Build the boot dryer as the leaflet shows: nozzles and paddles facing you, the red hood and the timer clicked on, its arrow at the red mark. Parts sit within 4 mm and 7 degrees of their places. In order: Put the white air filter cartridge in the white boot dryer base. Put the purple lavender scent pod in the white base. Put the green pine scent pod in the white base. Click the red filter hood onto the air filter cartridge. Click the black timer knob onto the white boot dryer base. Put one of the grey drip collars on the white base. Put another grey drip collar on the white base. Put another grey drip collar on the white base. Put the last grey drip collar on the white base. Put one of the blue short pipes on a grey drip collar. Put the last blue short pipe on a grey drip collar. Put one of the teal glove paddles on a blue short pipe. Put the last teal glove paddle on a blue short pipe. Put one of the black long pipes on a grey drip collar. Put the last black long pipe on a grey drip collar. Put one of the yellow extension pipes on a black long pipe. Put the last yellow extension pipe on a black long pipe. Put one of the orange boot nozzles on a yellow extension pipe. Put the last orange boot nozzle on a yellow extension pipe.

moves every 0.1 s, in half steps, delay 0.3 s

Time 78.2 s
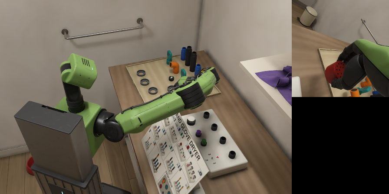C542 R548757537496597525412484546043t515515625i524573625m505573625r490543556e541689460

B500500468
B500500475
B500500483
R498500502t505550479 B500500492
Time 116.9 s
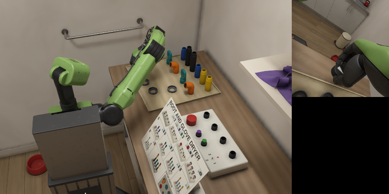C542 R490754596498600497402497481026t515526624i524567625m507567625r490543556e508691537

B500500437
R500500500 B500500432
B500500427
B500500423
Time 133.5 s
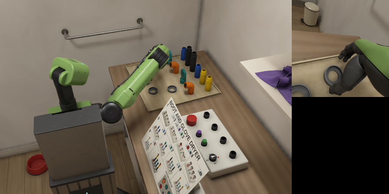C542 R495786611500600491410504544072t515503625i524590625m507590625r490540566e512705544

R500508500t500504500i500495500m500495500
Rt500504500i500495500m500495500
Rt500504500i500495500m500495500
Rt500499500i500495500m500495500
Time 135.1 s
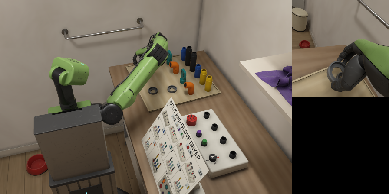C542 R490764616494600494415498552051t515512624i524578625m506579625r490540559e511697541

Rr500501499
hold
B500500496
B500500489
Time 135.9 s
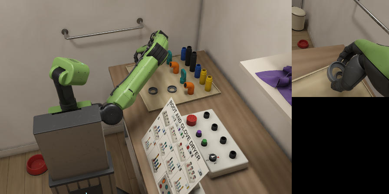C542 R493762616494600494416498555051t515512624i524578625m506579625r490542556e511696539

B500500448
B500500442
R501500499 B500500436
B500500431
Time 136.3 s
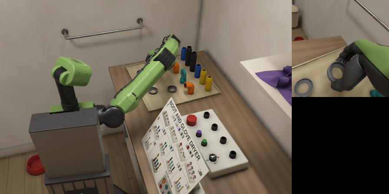C542 R512762605494600495424498565051t515512624i524578625m506579625r490542556e519696529

B500500427
B500500424
R500498500 B500500421
B500500419
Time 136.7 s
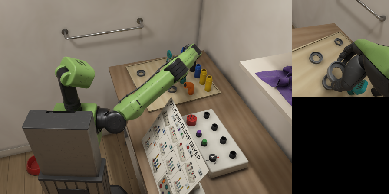C542 R540762584492600496438498579051t515512624i524578625m506579625r490542556e531696509

R500500500 B500500419
B500500419
B500500420
B500500422
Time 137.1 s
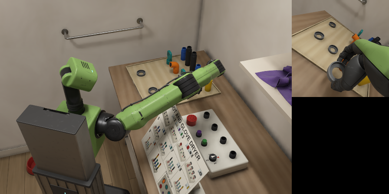C542 R567762552492600498459498591051t515512624i524578625m506579625r490542556e540696481

B500500425
B500500429
B500500433
B500500438
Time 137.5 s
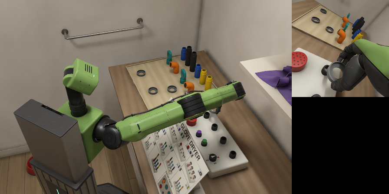C542 R585762514492600500482498598051t515512624i524578625m506579625r490542556e542696452

R500498502 B500500445
B500500452
B500500459
R499500504 B500500467
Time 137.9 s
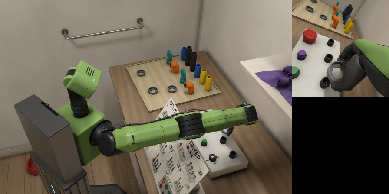C542 R593762481492600502502498600051t515512624i524578625m506579625r490542556e538696427

B500500475
B500500483
B500500491
hold
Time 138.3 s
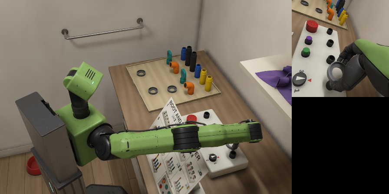C542 R594762461492600503514498599051t515512624i524578625m506579625r490542556e533696413

hold
R500502502
R503510505498506500500
R509518510497512503500
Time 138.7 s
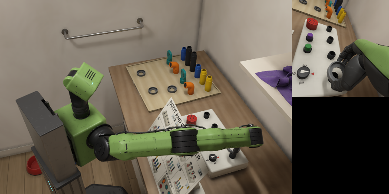C542 R594762457492600503516498599051t515512624i524578625m506579625r490542556e531696409

R511524512495516503500
R511526512495516503500
R508526508497512503500
R503524505498510500500
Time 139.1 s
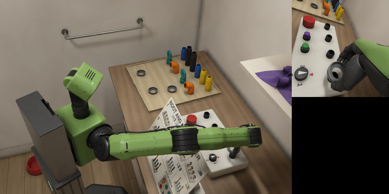C542 R595764458491600502522500597051t515512624i524578625m506579625r490542556e532696410

R502514501
R502504500500502500500
hold
hold
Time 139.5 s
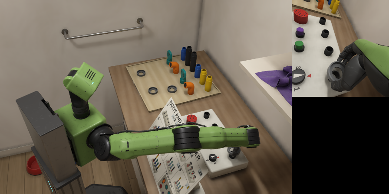C542 R597770460490599500531503595051t515512624i524578625m506579625r490542556e533697413

hold
hold
hold
R500498498m500492499r500501499
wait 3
R499506502500498498500
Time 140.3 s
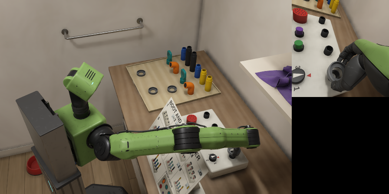C542 R597770459490599500531503595051t515512624i524578625m506579625r490543556e533697413

R499512502499496496500
R498512500
R500512500500500500500
R500512500500502500500
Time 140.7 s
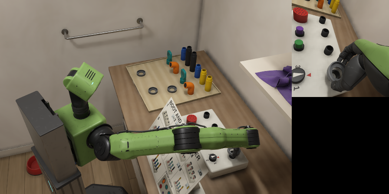C542 R597771459491600500530503595051t515512624i524578625m506579626r490543555e533697413

R500514500500504500500
R500518500500506500500
R500522500500506500500
R500524500500506500500
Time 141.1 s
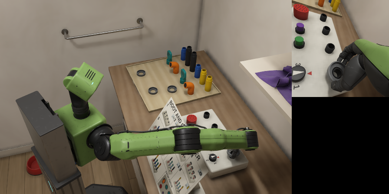C542 R597774459491600500531503595051t515512624i524578625m506579626r490543555e534698412

R500522500500506500500
R500514500
hold
hold
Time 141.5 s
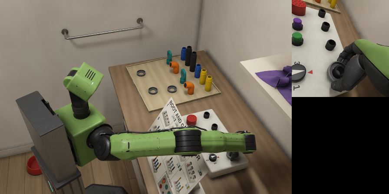C542 R597778459491600500535503594051t515512624i524578625m506579626r490543555e534700412

Rt501511499i499494499m500494499
Rt500504500i500498500m500498500
Rt500499500i500501500m500501500
Rt500498500i500502500m500502500
Rt500497500i500503500m500503500
Rt500496500i500504500m500504500
Rt500494500i500508500m500508500r500498505
Rt501496500r500499505
Rr500499505
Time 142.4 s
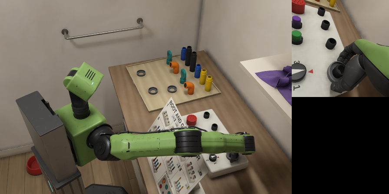C542 R597780459491600500536503593058t514509624i524581625m506582626r490543555e535700412

Rr500499505
R500496502r500499505
R500476502500494500500r500499504
R500454500500488500500t500501500
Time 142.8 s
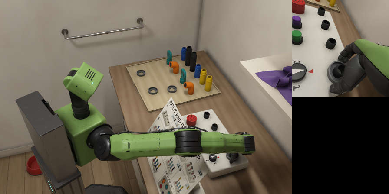C542 R597780459491600500536503593069t515504624i524588625m506589626r490541561e535700412

R503438495500488500500
R508432490498490500500t500498500i500503500m500502500
R513442486
R517458484500500500500
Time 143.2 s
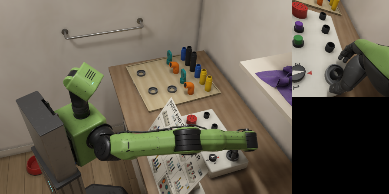C542 R597773459491600500531503595069t515504624i524588625m506589626r490540566e534699412

R512478489
hold
R500500500500500500500
hold
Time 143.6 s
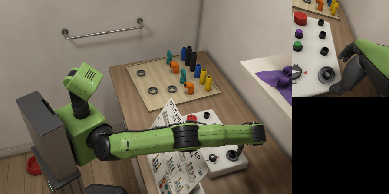C542 R600762456492600499528503596073t515503624i524591625m506591626r490540566e533696414

R500500502
B500500503
B500500510
B500500520
B500500528
R499500504 B500500535
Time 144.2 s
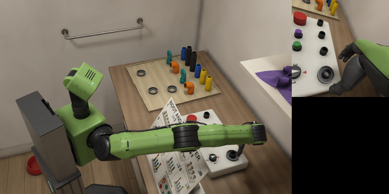C542 R600762456492600499528503596073t515503624i524591625m506591626r490540566e533696414

B500500542
B500500549
B500500555
B500500560
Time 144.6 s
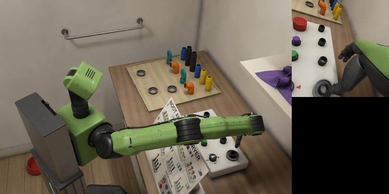C542 R600762470492600498520503598073t515503624i524591625m506591626r490540566e536696423

B500500565
R498498502 B500500570
B500500574
B500500577
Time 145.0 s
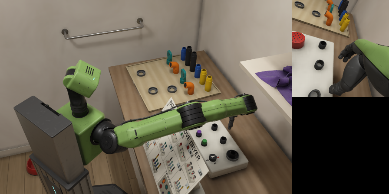C542 R595762500492600497504504600073t515503624i524591625m506591626r490540566e541696442

R500500502 B500500579
B500500581
B500500582
B500500583
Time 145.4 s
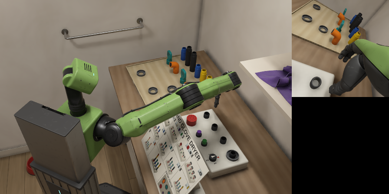C542 R582761537493600495482504598073t515503624i524591625m506591626r490540566e541696469

B500500582
B500500580
B500500578
B500500575
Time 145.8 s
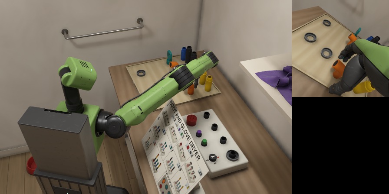C542 R557762575495600493458504591073t515503624i524591625m506591626r490540566e535696499

B500500571
B500500566
B500500561
B500500556
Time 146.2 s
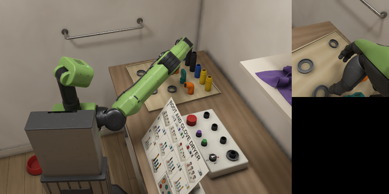C542 R525762604496600492437504578073t515503624i524591625m506591626r490540566e522696524

B500500550
R502500499 B500500544
B500500537
B500500529
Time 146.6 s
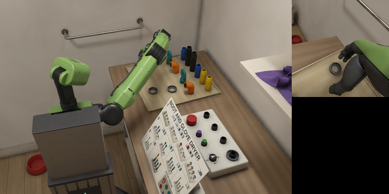C542 R496762621498600492424504565073t515503624i524591625m506591626r490540566e508696542

B500500521
B500500513
R503500501
hold
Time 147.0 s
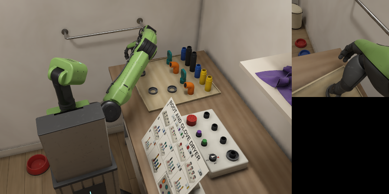C542 R477762628499600491417504555073t515503624i524591625m506591626r490540566e498696552

hold
hold
hold
hold
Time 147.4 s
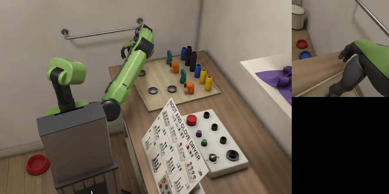C542 R473762630499600492415504553073t515503624i524591625m506591626r490540566e495696554

R500508500e500510500
R500524500e500524500
R500536500e500536500
R500538500e500538500
R500526500e500528500
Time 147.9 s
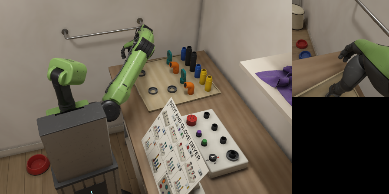C542 R473762629499600492416504553073t515503624i524591625m506591626r490540566e496697553

hold
hold
hold
hold
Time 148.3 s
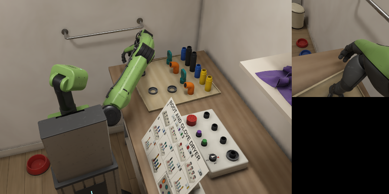C542 R474770629499600491415504553073t515503624i524591625m506591626r490540566e496704553

R514510508503502498500
R531520517505504497500
R546528520507506496500
R553534520507504496500
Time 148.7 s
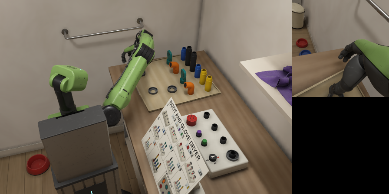C542 R473770629499600492415504553073t515503624i524591625m506591626r490540566e496704553

R548536516506504494500e511526507
R540536509503502494500
R524530502501502495500
R513528499
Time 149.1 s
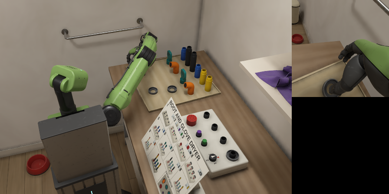C542 R483775633501600496417503556073t515503624i524591625m506591626r490540566e498710555

R505516501499502498500
hold
hold
hold
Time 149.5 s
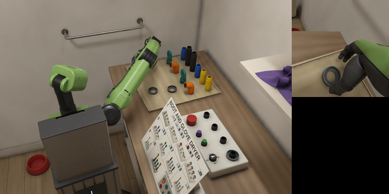C542 R489782634504600498418505558073t515503624i524591625m506591626r490540566e500713556

hold
R500500500
hold
hold
hold
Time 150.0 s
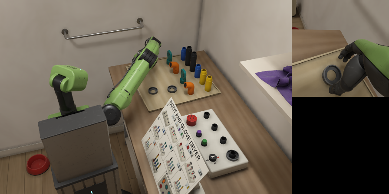C542 R489783635505600497419506558073t515503624i524591625m506591626r490540566e499714556

R498514501500502500500
R498526501500506500500t500505500i500495500m500496500
R500532500500508500500t500506500m500495500
R500530500500508500500t500506500i500495500m500495500
R499524498500508500500t500505500i500495500m500495500
R500518500t500505500i500495500m500495500
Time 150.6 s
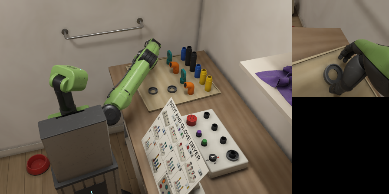C542 R489787635505600497421506561069t515505624i524588625m506589626r490540566e500714556

R500510500502502499500t500505500i500495500m500495500
Rt500504500i500495500m500495500
Rt500499500i500495500m500498500
Rt500504500i500499500m500498499
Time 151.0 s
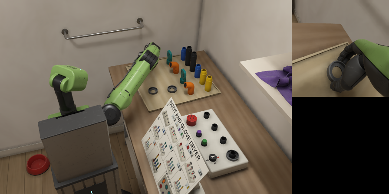C542 R489792635505600497423506564056t515511624i524582625m506582626r490540566e500716556

R500496500t500511500i499498500m500496499r500500498
R497476499500494500500t501517498i499495499m500494498r500500497
R493452500500484500500i499494499r500500497
R478434494501476497500t501515498i499492499m500492498r500500497
R461428488499472498500r500500497
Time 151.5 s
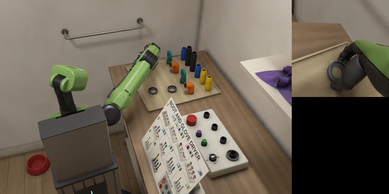C542 R489792635505600497423505564053t515512624i524580625m506580625r490540565e501716556

R449430479499468498500r500500497
R445436472500468500500
R445444465498470501500r500501497
R450452462498472504500
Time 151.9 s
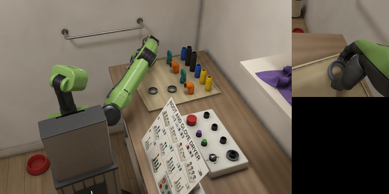C542 R484779634506600498414506551051t515514624i524580625m506581625r490540561e497711556

R460462463499476503500
R472472468500482504500r500501499
R486484480499490503500
R495496491
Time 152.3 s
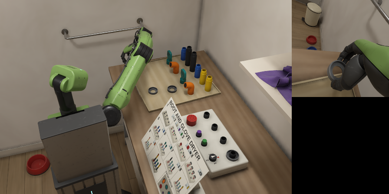C542 R473766627506600499405506529051t515514624i524580625m506581625r490541558e494703553

R499500498m500492499r500501499
hold
hold
B500500496
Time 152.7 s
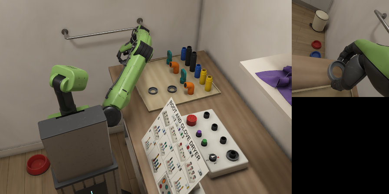C542 R469762623504600499402504521051t515514624i524580625m506581625r490542557e494700551

B500500488
B500500478
R502500499 B500500469
B500500461
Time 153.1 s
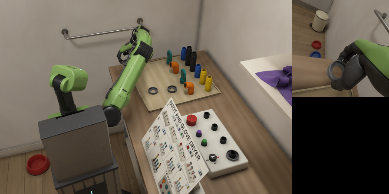C542 R469762622504600499402504521051t515514624i524580625m506581625r490543556e494700551

R502500499 B500500454
B500500447
B500500441
R502498499 B500500435
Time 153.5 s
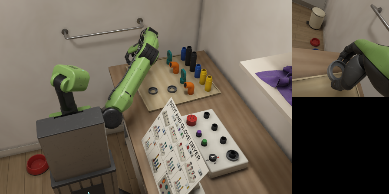C542 R483763618504600499405504530051t515514624i524580625m506581625r490543556e502700544

B500500430
B500500426
R501500499 B500500423
B500500421
